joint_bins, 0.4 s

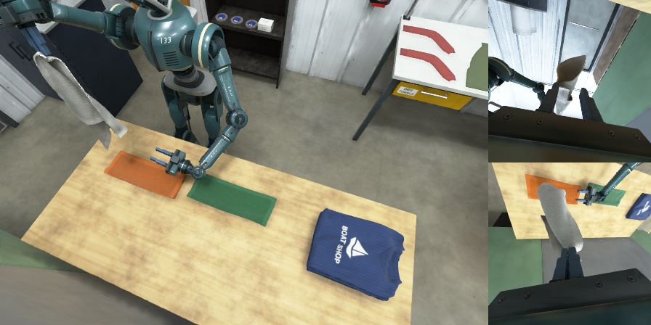R joints 129 22 -71 64 -72 106 -147, 472 -89 1483, 33 31 -89, -40 90 16, 3. L joints 32 33 -47 65 -23 75 69, 482 102 1009, 1 -97 26, 100 2 0, 39. Torso joints 494. Base. Camera 835 686 1936, -43 -19 -88, -35 93 -3

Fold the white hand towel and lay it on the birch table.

128 128 128 128 128 128 128 4 128 128 128 128 128 128 128 90 128 128 128 128
